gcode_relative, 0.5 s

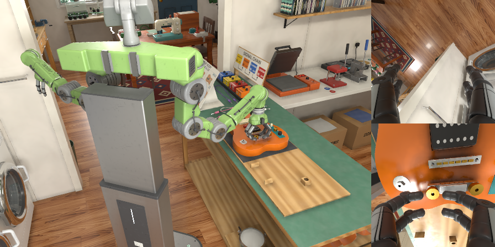R 403 -460 87, -12 -8 -99, 57 -82 0, 33, tips 19 -24 131, 18 24 131, -18 24 131, -18 -24 130. L 332 791 305, 49 23 -84, -87 19 -45, 126, tips 18 74 147, 18 -74 147, -18 -74 147, -18 74 147. Base. Camera -885 -552 966, 79 31 -52, 33 -94 -5

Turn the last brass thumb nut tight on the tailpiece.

T1 G91 G1 X17.0 Y-7.3 Z0.5 A0.2 B0.2 C59.6 S32.4
